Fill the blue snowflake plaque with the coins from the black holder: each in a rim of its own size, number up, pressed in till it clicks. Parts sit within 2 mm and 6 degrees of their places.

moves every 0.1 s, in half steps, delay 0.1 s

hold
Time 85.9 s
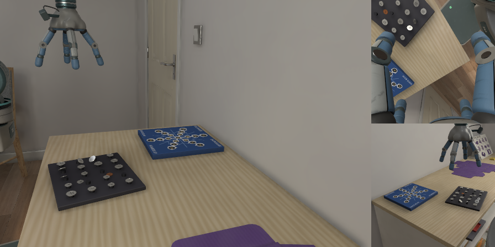C517 R405524478500600500451500587160t500407658i593500658m500593658r407500658e350468437

Ri503500499r497500499
Ri511500495r489500495
Ri518500490r482500490
Ri521500487r479500487
hold
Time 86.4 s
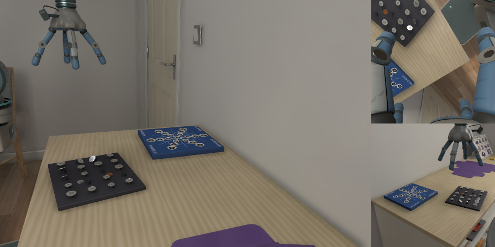C517 R405524478500600500452500587160t500407658i605500652m500593658r395500652e350468437

Ri513500491r487500491
Ri508500494r492500494
Ri507500494r493500494
Ri504500496r496500496
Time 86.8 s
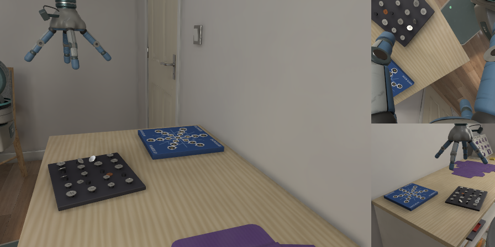C517 R405524478500600500452500587160t500407658i620500641m500593658r380500641e350468437

hold
Re498500491
hold
Re495500486
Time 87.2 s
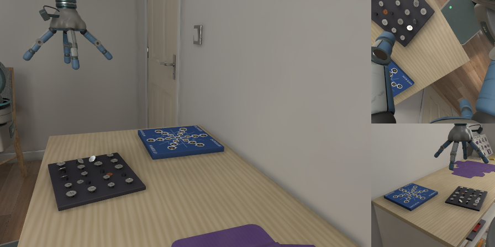C517 R405524478500600500452500587160t500407658i624500638m500593658r376500638e350468437

hold
R498500500500506500500t500510500m500490500
R500504500500520500500t500512500m500488500e488508505
R500512500500530500500t500511500m500489500e480512514
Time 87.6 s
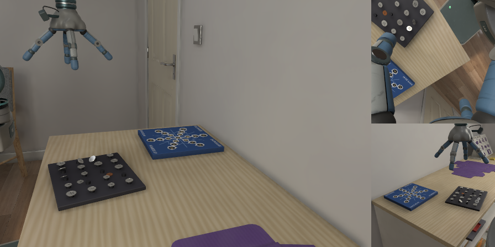C517 R405525478500600500455500589158t500412658i624500638m500589658r376500638e349468435

R500520502500532500500t500511499m500490499e481514518
R498524500500532500500t500511500m500489500e487510513
R498532500500534500500t500511500m500489500
R500534500500534500500t500512500m500489500
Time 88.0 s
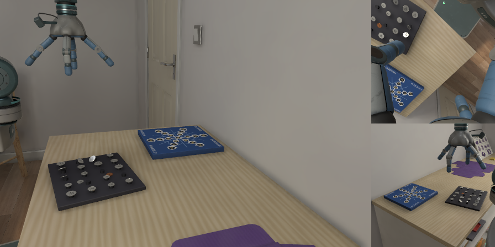C517 R405531478500600500481500598126t500428658i624500638m500574658r376500638e345470438

R500530500500530500500t500511500m500489500
R500524500498526500500t500511500m500489500
R500516500498518500500t500512500m500489500
R500510502500510500500t500512500m500489500
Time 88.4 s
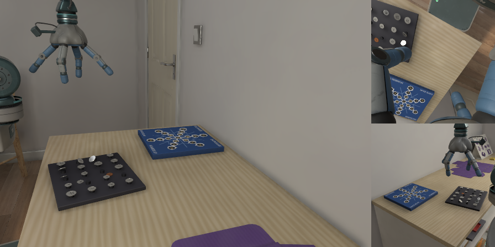C517 R405536478500600500499500600104t500440658i624500638m500563658r376500638e345471438

Rt500512500m500489500
Rt500512500m500488500
Rt500512500m500488500
Rt500513500m500487500
